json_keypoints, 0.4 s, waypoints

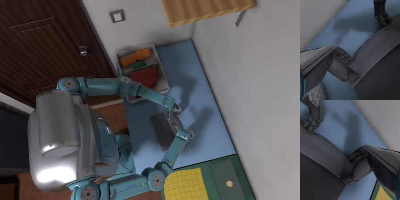R 551 -100 830, -37 0 -93, 93 0 -37, 51, tips 15 14 124, 21 80 126, 4 80 126. L 541 76 827, -37 0 -93, -93 0 37, 51, tips 15 -14 125, 21 -80 125, 4 -80 125. Base. Camera 363 -256 2044, 5 37 -93, 95 -32 -7
{"right": {"points": [595.5, -100.4, 942.0, 518.0, -100.0, 843.6, 584.4, -99.9, 817.3], "thumb": [14.8, 13.7, 124.2], "index": [21.5, 79.8, 126.0], "middle": [4.0, 80.4, 125.6]}, "left": {"points": [585.9, 76.0, 938.5, 507.9, 76.1, 840.6, 574.0, 76.0, 813.9], "thumb": [15.0, -13.8, 124.5], "index": [20.9, -80.0, 125.1], "middle": [3.8, -80.2, 125.2]}, "base": [0.0, 0.0, 0.000]}

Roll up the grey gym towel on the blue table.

{"right": {"points": [592.9, -100.3, 940.1, 522.5, -100.0, 839.0, 574.1, -99.9, 818.4], "thumb": [14.8, 21.2, 124.3], "index": [21.4, 70.7, 125.3], "middle": [4.1, 70.8, 125.4]}, "left": {"points": [583.1, 75.8, 936.4, 512.0, 75.9, 835.7, 563.9, 75.8, 814.7], "thumb": [15.1, -21.6, 124.6], "index": [20.9, -72.3, 125.1], "middle": [3.9, -71.3, 125.2]}, "base": [0.1, 0.0, 0.000]}
